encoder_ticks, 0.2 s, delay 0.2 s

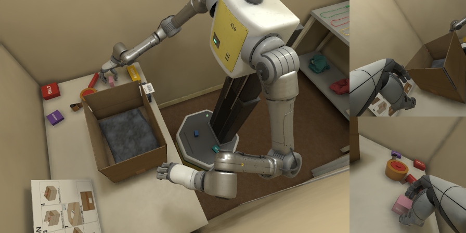R joints 15 36 -26 77 27 -39 34, 651 -401 824, 5 15 -99, 99 -13 4, 53, tips 13 17 134, 25 85 135, 6 86 135, -11 86 132. L joints -7 42 19 129 73 -70 -21, 499 395 1107, 27 -21 -94, -74 57 -34, 50, tips 13 -18 134, 24 -83 135, 7 -84 135, -12 -84 131. Torso joints 911. Base. Camera 565 565 1886, -19 -46 -87, -94 34 2
2216,2454,1755,2921,2350,1600,2431,53,13,17,134,25,85,135,6,86,135,-11,86,132,1972,2521,2259,3514,2878,1257,1810,50,13,-18,134,24,-83,135,7,-84,135,-12,-84,131,911,0,0,2048

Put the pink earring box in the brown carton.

2218,2444,1753,2898,2346,1618,2426,53,13,16,134,25,86,135,6,86,135,-11,86,132,1972,2521,2259,3514,2878,1257,1810,50,14,-18,134,24,-83,135,7,-84,135,-12,-84,131,911,0,0,2048
